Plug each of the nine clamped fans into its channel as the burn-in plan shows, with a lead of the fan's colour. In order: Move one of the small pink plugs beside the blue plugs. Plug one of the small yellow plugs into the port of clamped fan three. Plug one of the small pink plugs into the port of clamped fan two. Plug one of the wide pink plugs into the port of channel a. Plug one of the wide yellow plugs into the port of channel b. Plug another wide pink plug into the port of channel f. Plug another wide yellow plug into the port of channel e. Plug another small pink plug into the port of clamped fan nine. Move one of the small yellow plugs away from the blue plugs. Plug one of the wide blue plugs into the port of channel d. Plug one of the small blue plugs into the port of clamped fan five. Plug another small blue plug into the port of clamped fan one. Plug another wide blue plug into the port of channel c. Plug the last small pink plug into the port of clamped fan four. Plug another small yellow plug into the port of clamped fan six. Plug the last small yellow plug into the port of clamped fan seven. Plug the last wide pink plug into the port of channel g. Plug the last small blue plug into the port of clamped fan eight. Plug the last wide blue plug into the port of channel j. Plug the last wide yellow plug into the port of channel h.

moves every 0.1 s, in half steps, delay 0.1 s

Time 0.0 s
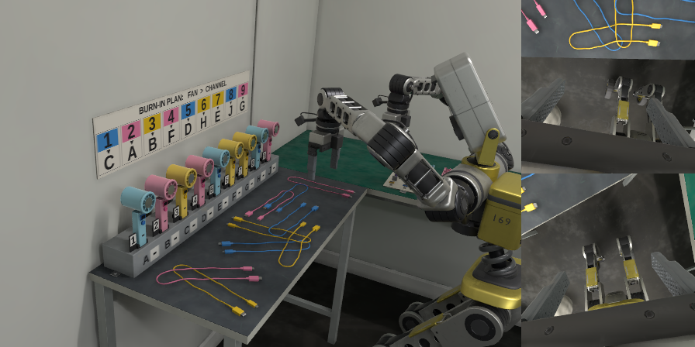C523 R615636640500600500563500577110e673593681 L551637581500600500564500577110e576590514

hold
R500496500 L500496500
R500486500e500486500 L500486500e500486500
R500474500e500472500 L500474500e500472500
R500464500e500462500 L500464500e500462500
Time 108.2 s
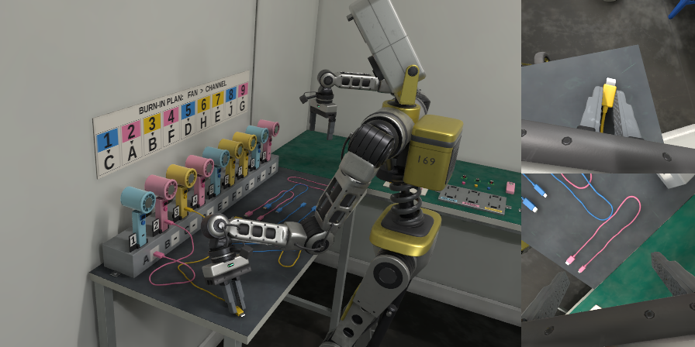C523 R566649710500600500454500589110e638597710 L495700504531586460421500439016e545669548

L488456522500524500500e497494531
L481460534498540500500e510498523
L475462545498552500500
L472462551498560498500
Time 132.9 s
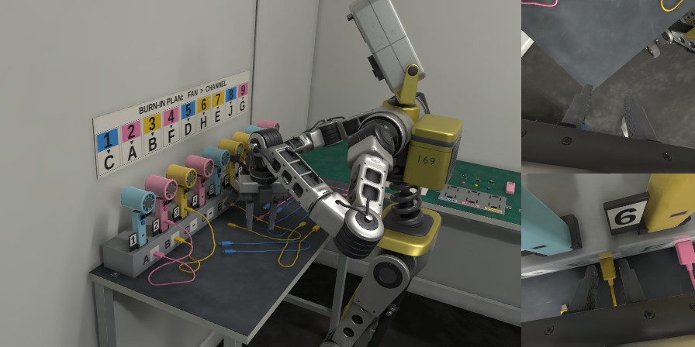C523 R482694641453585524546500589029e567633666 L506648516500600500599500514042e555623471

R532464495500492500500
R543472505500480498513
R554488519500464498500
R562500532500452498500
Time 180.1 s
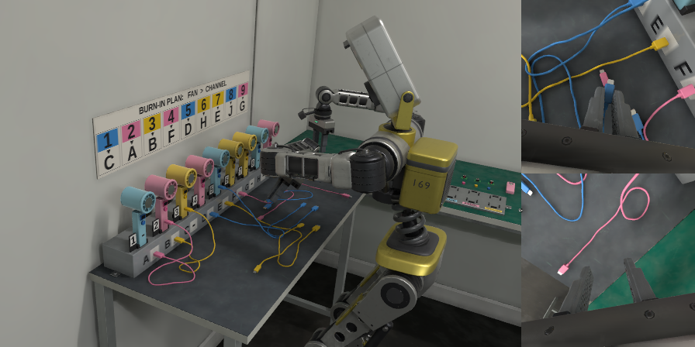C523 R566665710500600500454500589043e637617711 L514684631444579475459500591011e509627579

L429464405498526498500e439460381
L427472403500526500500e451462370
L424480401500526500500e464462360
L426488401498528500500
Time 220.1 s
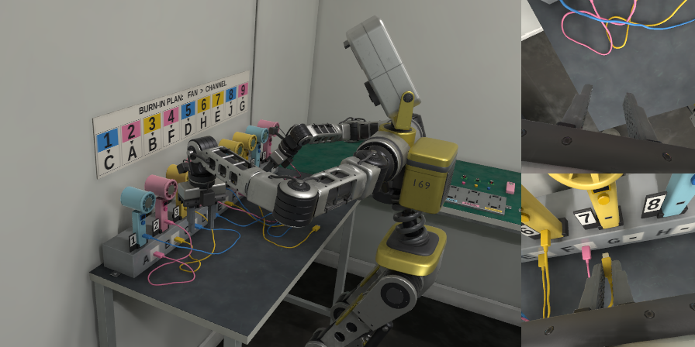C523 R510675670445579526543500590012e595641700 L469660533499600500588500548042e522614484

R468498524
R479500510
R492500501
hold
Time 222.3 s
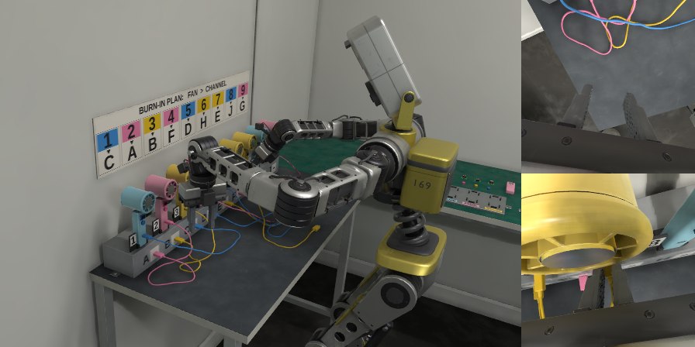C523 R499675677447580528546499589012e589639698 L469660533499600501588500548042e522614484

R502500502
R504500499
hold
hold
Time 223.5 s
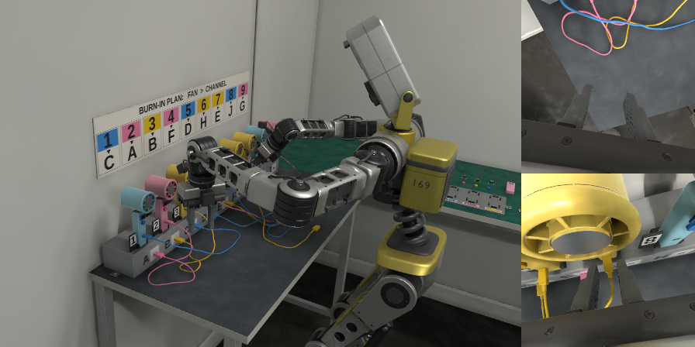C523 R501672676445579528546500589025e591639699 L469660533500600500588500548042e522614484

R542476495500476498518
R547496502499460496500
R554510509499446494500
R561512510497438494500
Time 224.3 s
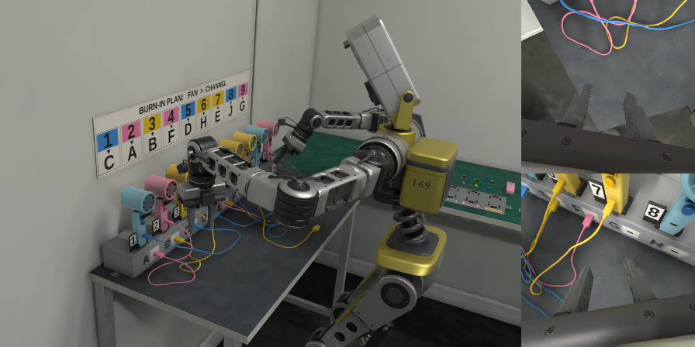C523 R525671678446583487475499597043e620633709 L469660533500600501588500548042e522614484

R564506509501434494500
R564504509503434493500
R563504510505432495500e523484502
R562502508505432495500
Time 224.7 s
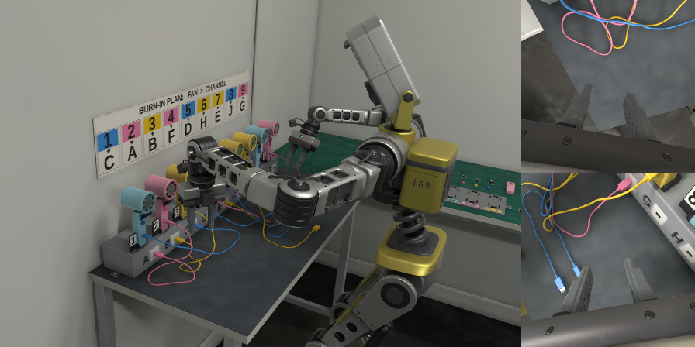C523 R541672680465586463426499567043e631629710 L469660533500600500588500548042e522614484

R564500507505432495500
R564500509506432497500
R565502511506434499500
R564506509506434499500
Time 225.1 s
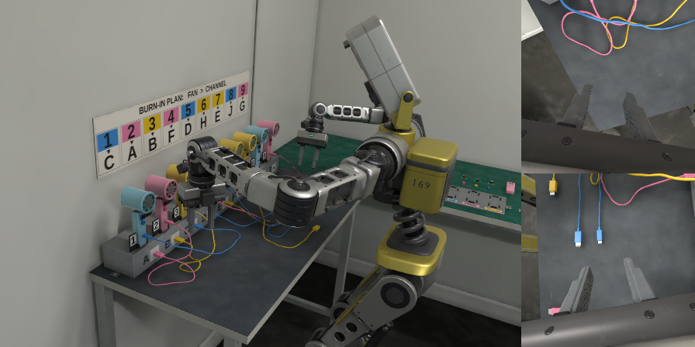C523 R555672682489588455403499522043e633628710 L469660533500600500588500548042e522614484

R564512509506434499500
R563518510508434499500
R563526510508432501500
R564532509506432501500
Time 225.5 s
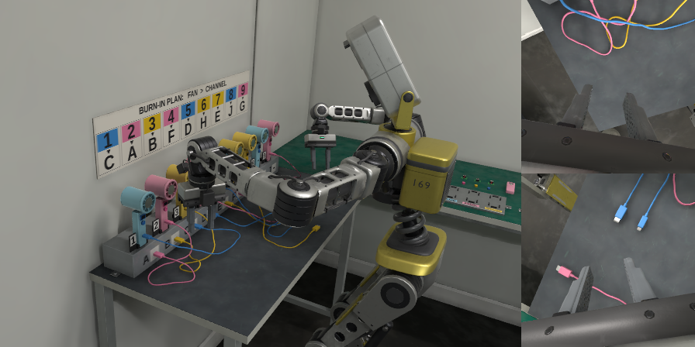C523 R567675684509591459402500478043e634628710 L469660533500600500588500548042e522614484

R564538509504434501500
R564542509505434503500
R561540510505438503500
R554534509505446503500
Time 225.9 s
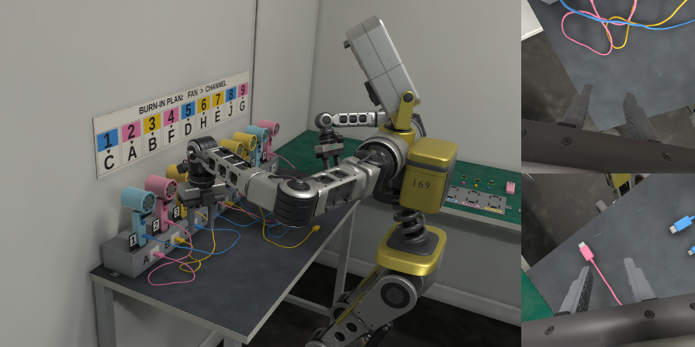C523 R583685686527592473430500429043e640629709 L469660533500600500588500548042e522614484

R542528507503456504500
R529520503503470504500
R516512501502482502500
R506504501
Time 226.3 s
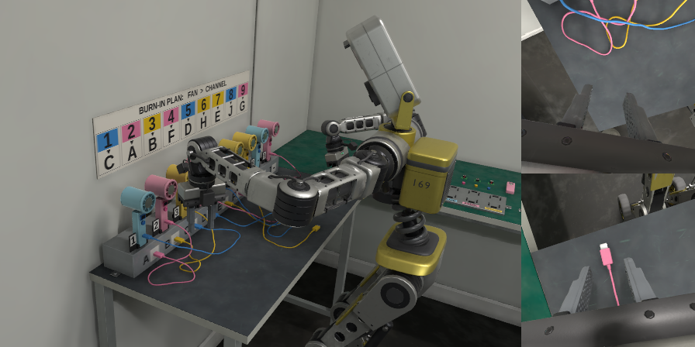C523 R590690687531594483450501414043e644628709 L469660533499600500588500548042e522614484

hold
hold
hold
R502514500495502495485
R506530497492502489500
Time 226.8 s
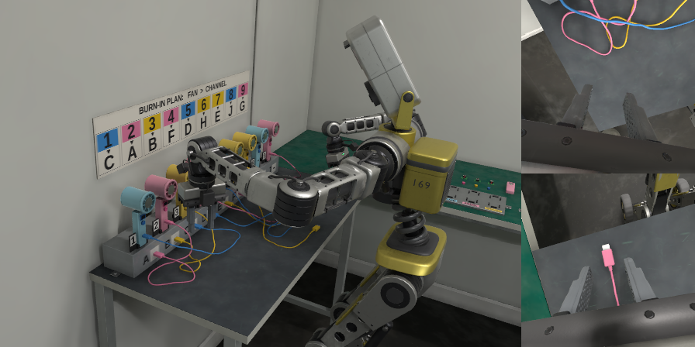C523 R591691687532593481450500414035e643628709 L469660533499600500588500548042e522614484

R510540496492502487500e480514501
R511544496492502487500e480512501
R508538497495502493500
R504528497
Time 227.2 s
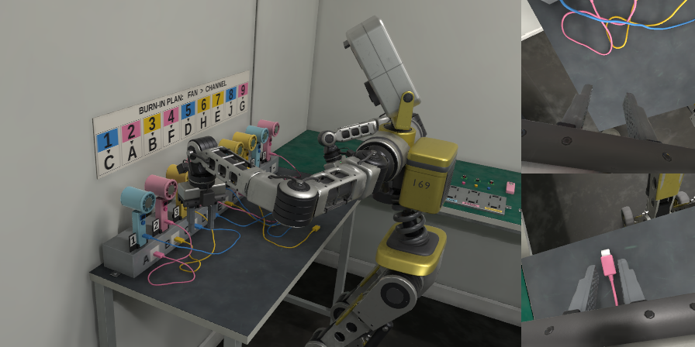C523 R593700686540588476448500414028e639631709 L469660533500600500588500548042e522614484

R502516498
R500506500500500500500
hold
R500502502500500500473
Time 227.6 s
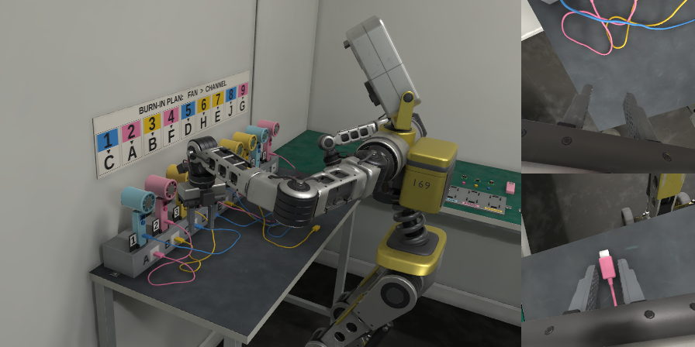C523 R593702686540588475448500414028e639632709 L469660533499600500588500548042e522614484

hold
hold
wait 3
R498484500
R494466501500502500500
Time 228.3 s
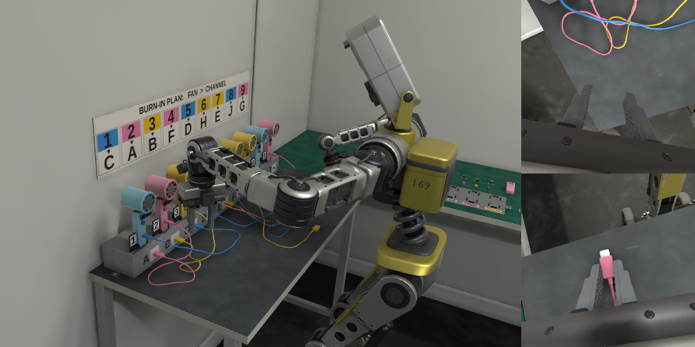C523 R593701686540588475448500414016e639632709 L469660533500600500588500548042e522614484

R488456502500510500500
R480456501500518498500
R467462498498534498500
R457466495498550500500
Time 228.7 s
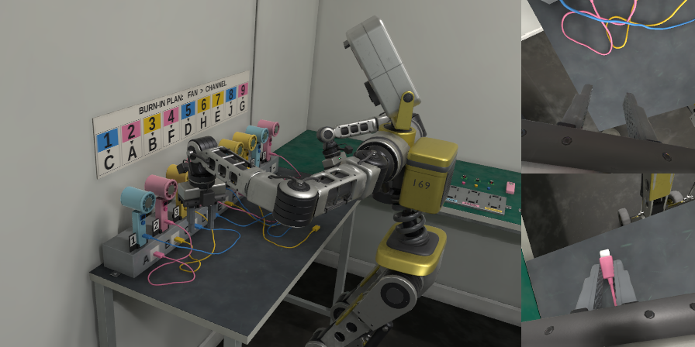C523 R589692686538588471439500420016e639630709 L469660533499600500588500548042e522614484

R450466494500558500500
R446466495500562498500
R446468493500564498500
R446472495500564500500
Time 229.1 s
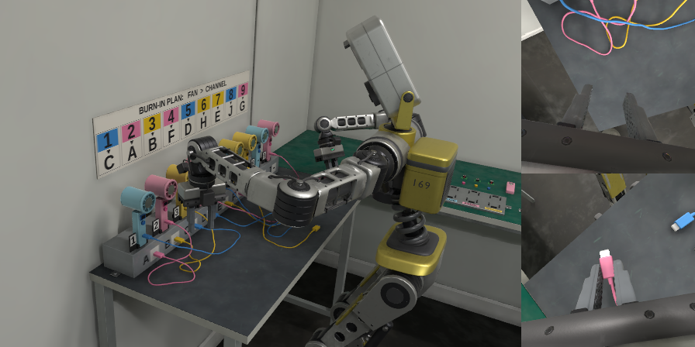C523 R578685685521588457411500455016e638629710 L469660533499600500588500548042e522614484

R446476495498564500500
R446480493498564500500
R446488493500564500500
R446492493500564500500
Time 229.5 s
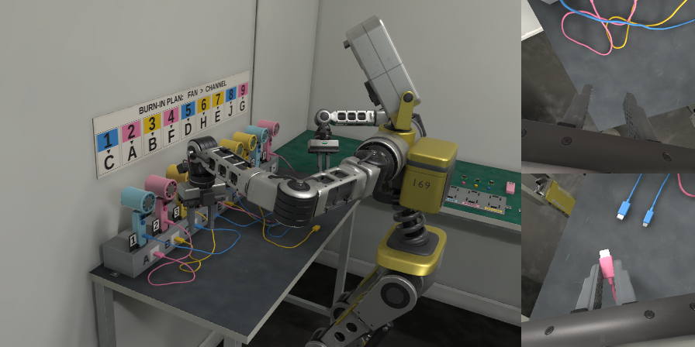C523 R567680684501587452400500497016e639628709 L469660533499600500588500548042e522614484

R446496493498564500500e506490501
R446498495498566500500
R446500495500566500500
R446502495500564500500
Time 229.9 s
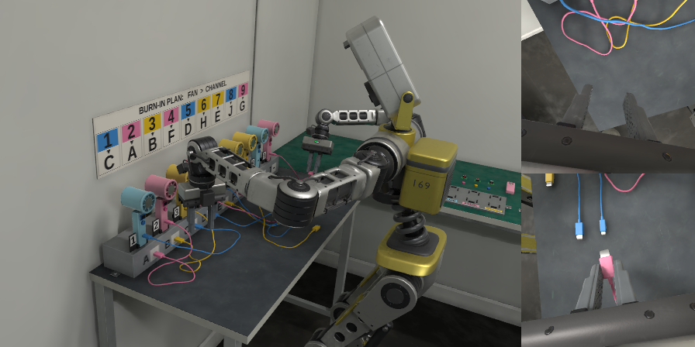C523 R554679683475587458414500551016e639627710 L469660533500600500588500548042e522614484

R446504493500564500500
R446506493500564500500 L500500500
R446508493498564500500
R446512495498566500500
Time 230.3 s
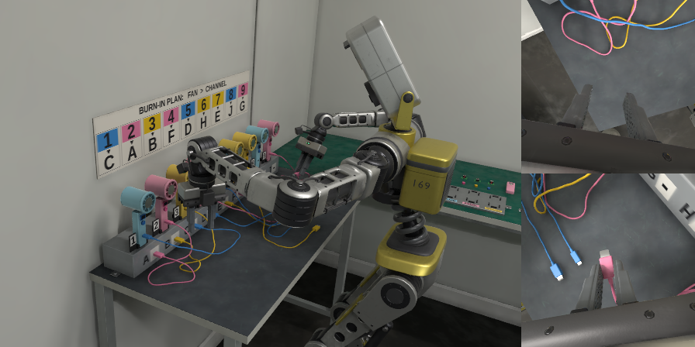C523 R543680681460587472443500582016e636629710 L469660533499600500588500548042e522614484

R446518495500566500500
R446524493500564500500
R446528493500564500500
R446528495500566500500
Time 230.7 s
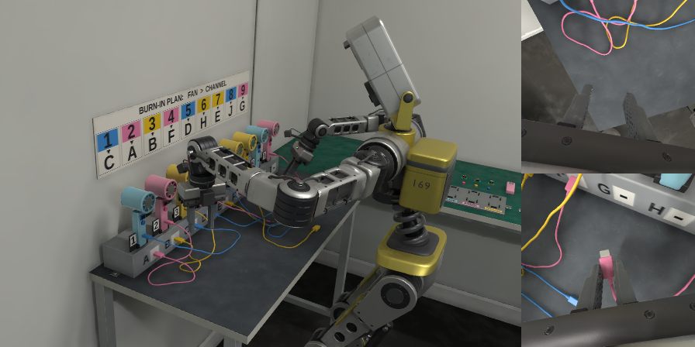C523 R530684680450587497494501600016e621636709 L469660533499600500588500548042e522614484

R448526495502564502500
R451524496502556502500
R452524504500542500500
R453522510500528500500
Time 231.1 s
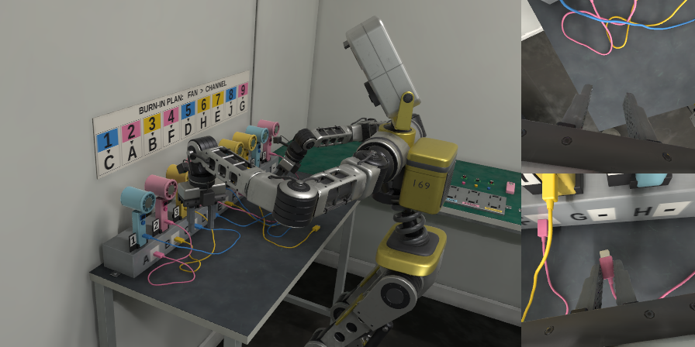C523 R519689679453586517534500594016e608643704 L469660533499600500588500548042e522614484

R460518515
R468514516e478498492
R481508509
R494502503
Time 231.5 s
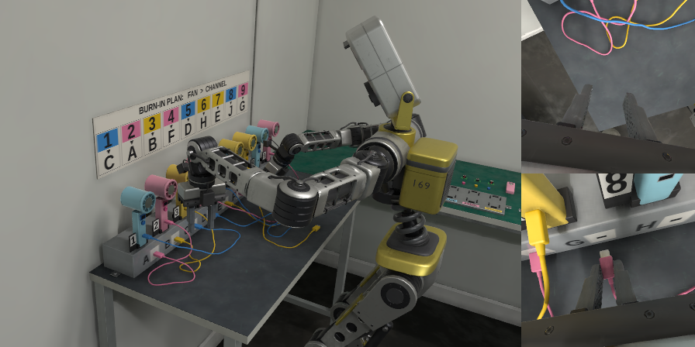C523 R510694682455587523546500589016e600645701 L469660533499600500588500548042e522614484

hold
hold
hold
R496498503500502500500
R491498506
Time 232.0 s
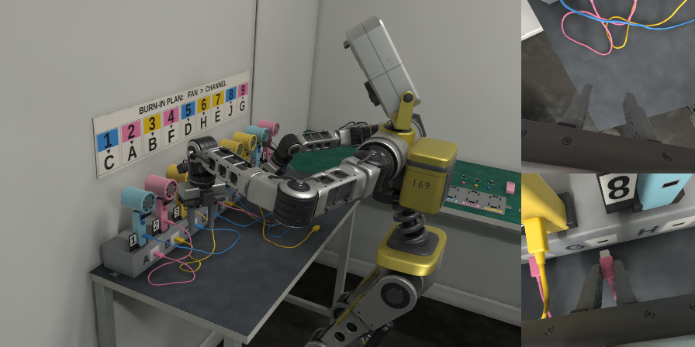C523 R509694682455586523546500589016e599645700 L469660533500600500588500548042e522614484

R487498504
R489500504
R491502506
R491504508
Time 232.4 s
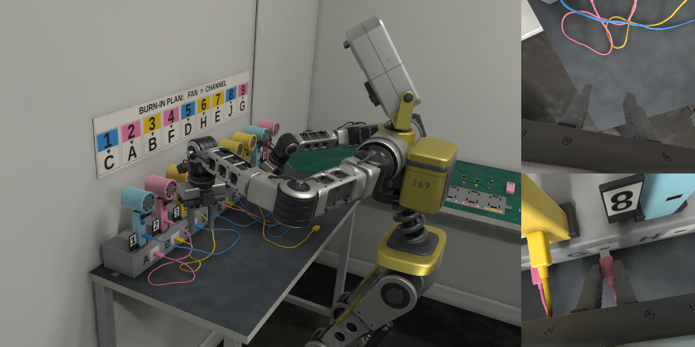C523 R507694683455586523546500589016e597645700 L469660533500600500588500548042e522614484

R489502506
R487500506
R485500509
R482500511
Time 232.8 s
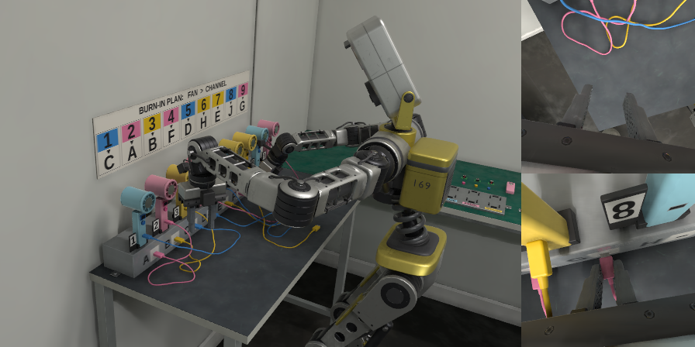C523 R506694684456587523546500589016e596645699 L469660533499600501588500548042e522614484

R480500512500500502500
R482500511
hold
hold
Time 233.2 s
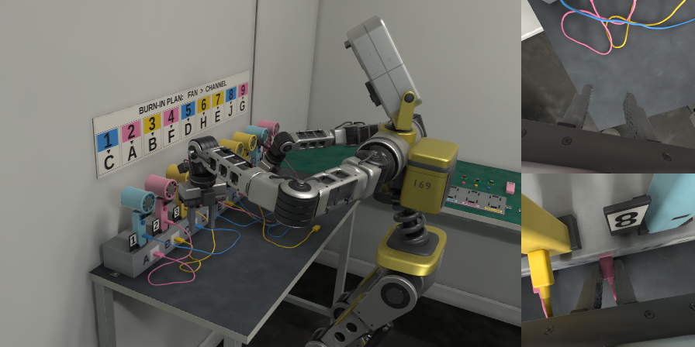C523 R505694685458588522546500589016e595645698 L469660532499600501588500548042e522614484

R489500508
R495500505
R498500502
R500500500
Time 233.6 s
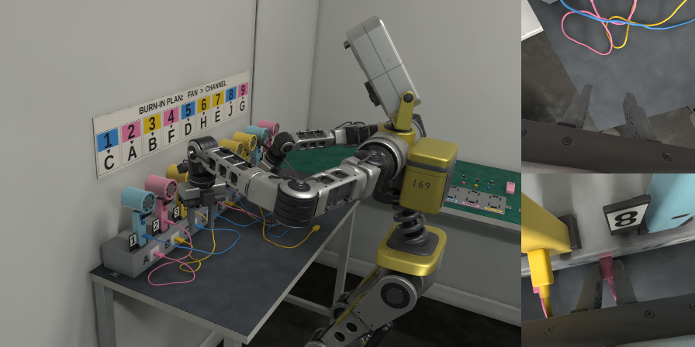C523 R505694685456587522546500589016e596645699 L469660533500600500588500548042e522614484

hold
R500500500
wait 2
R500500500500500500513
hold
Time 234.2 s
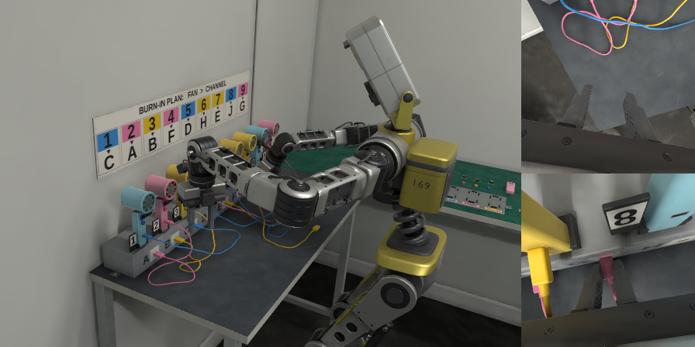C523 R505694685456587523546500589016e596645699 L469660533500600500588500548042e522614484

hold
hold
R506492497
R513478494
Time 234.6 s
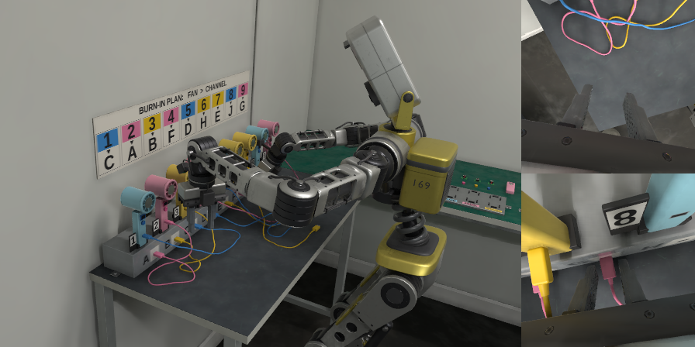C523 R505694684456587523546500589029e596645699 L469660533500600500588500548042e522614484

R524462488500506500500
R537450479500514500500
R546446474500530498513
R553446467500546498500e481486497
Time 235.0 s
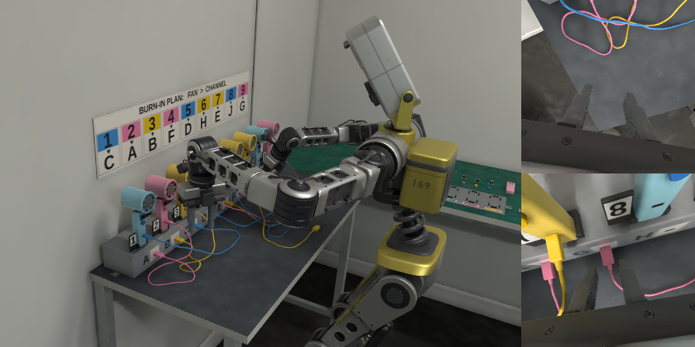C523 R512685681458587526553500585029e598642701 L469660533500600500588500548042e522614484

R560454461500558498500
R566466458500564498500e462492482
R566480456500568498500e457480483
R568496456500568498500e457472485
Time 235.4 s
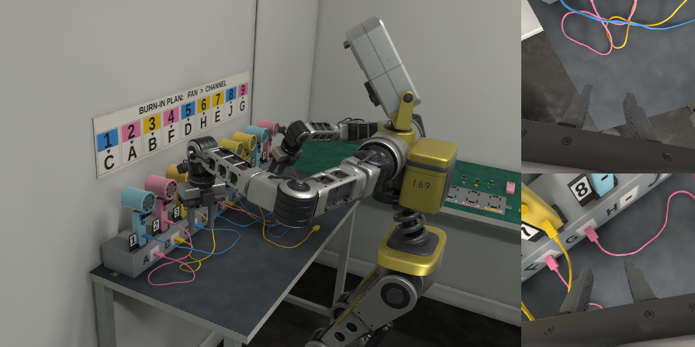C523 R525676672473587541584501554042e590639698 L469660533499600500588500548042e522614484

R568514458500568498500e459464485
R568532460500568498500e460464482
R563546463500562498500e466476481
R553552467500552498500e475492482
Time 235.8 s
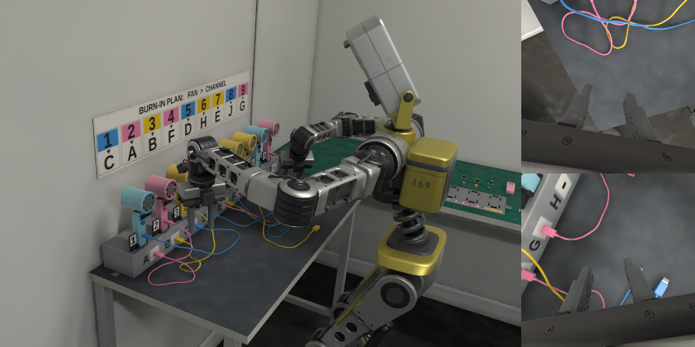C523 R538679664494587548599501511042e584634696 L469660533499600500588500548042e522614484

R540546475500540500500e484496489
R528534483500528500500e488494492
R514520489498516500500e493492497
hold
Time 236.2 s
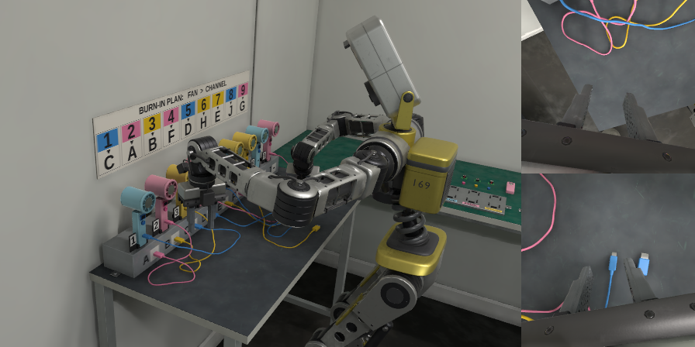C523 R547689658509587548598500480042e580632693 L469660533499600500588500548042e522614484

hold
R500500500
hold
R500508502504502497485
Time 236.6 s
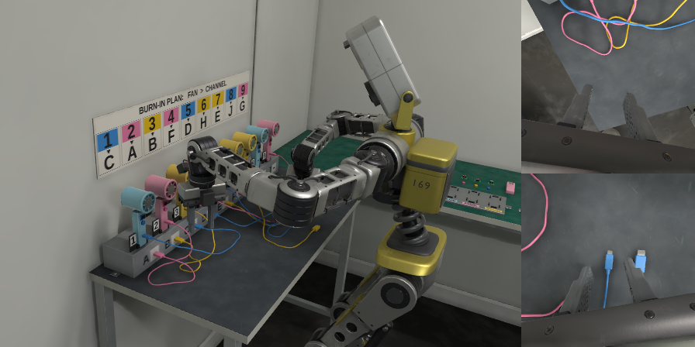C523 R548690658510588547597500478042e579632693 L469660533500600500588500548042e522614484

R499520506511504496500e481492485
R499532508517504495500e469486475
R499540508521506494500e466494469
R501540508517506495500e473502472
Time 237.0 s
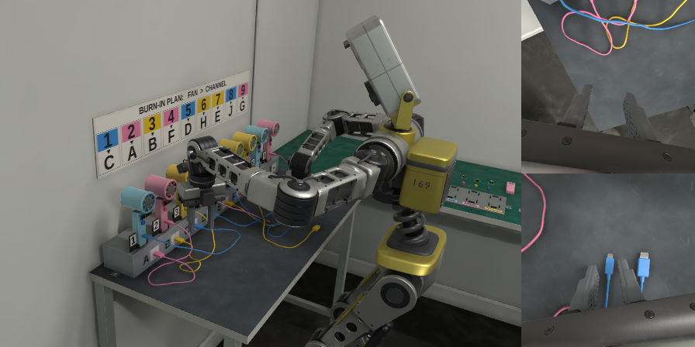C523 R548695659515582555597499475027e576630690 L469660533499600500588500548042e522614484

R501534508e487508484
R501522504502502500500
R500510500
hold
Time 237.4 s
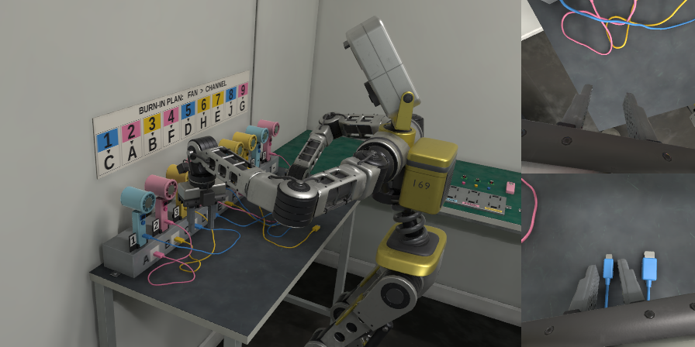C523 R548701660518578560596499472027e572632686 L469660533500600500588500548042e522614484

R500502500500498500492
hold
R502502500498500500500
hold
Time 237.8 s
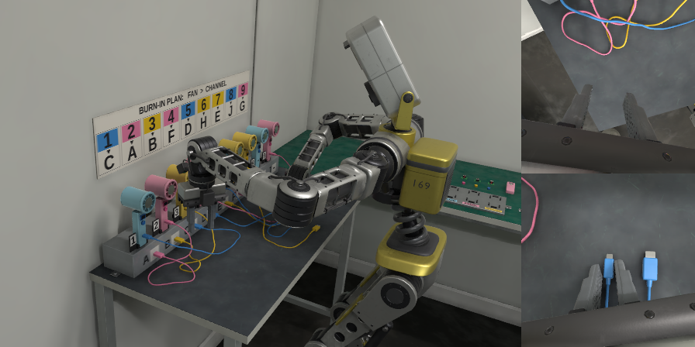C523 R548701660517578560596500472019e572632686 L469660533499600500588500548042e522614484

R500502500500500500495
hold
R502502500500500498493
R502502500498500498493
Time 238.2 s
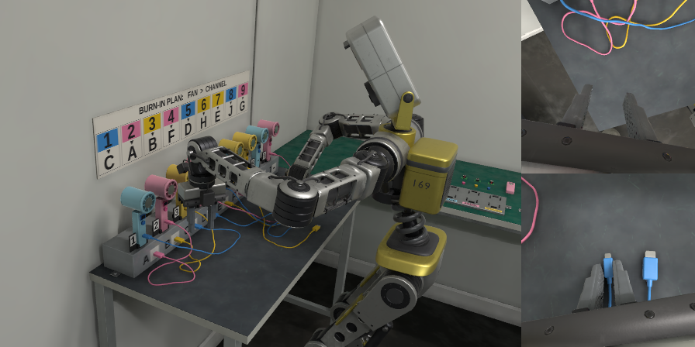C523 R548701660517578560596500473012e572632686 L469660533500600500588500548042e522614484

R502502500498500500494
R502502500500500500494
R502502500500500500494
hold
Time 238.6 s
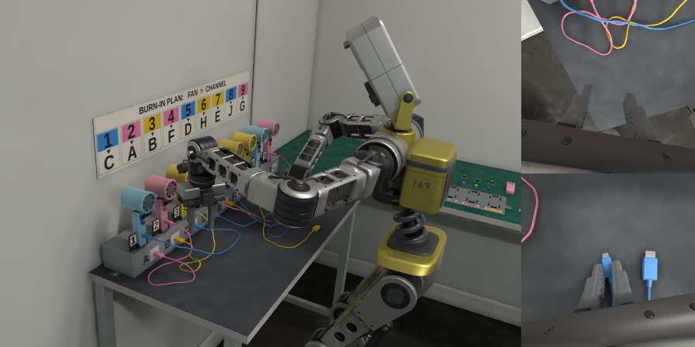C523 R548701660517578560596500473012e572632686 L469660533500600500588500548042e522614484

hold
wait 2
R500484498
R499466496e494468501
R500456498494492501500e500446512
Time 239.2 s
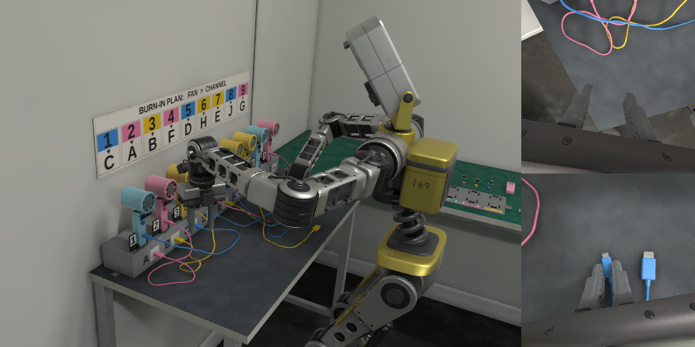C523 R548698660517579559596500473012e572629686 L469660533499600500588500548042e522614484

R502456502488484502500e514450524
R506460511478472504500
R507464517468462503500
R504468524465452500500
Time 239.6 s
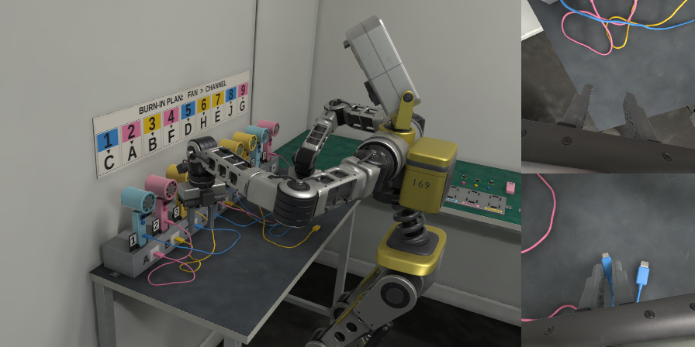C523 R549689662503588548600500493012e581619696 L469660533500600500588500548042e522614484

R495470529471446497500
R482474538481442497500
R471478545489438498500
R462482551500438500500
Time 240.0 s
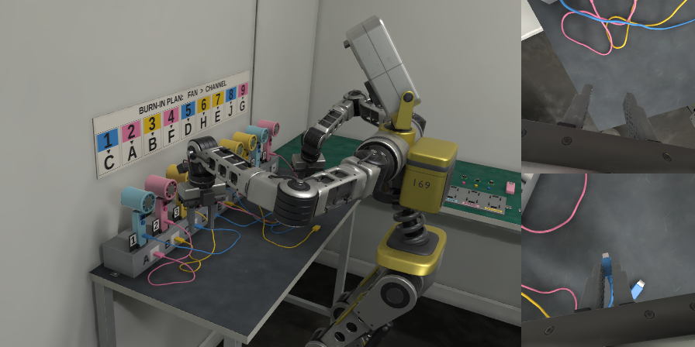C523 R545683670488594531593500537012e598614706 L469660533500600501588500548042e522614484

R453484555509438505500
R443482558516440513500
R439482559522444521500
R439482557522452525500
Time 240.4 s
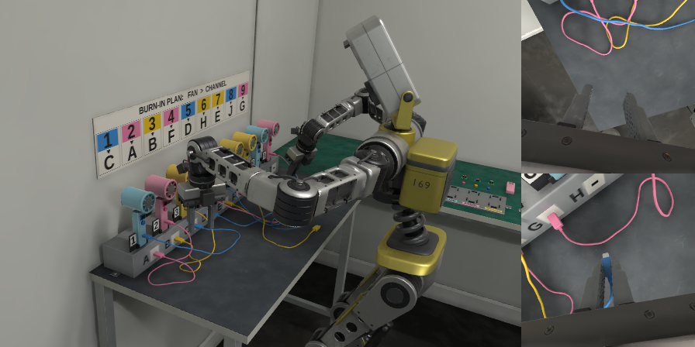C523 R535679681469590531571500570012e605612708 L469660533500600500588500548042e522614484

R438482553521458527500
R441486545516468524500e521502505
R448492537509480517500
R454494528503490508500
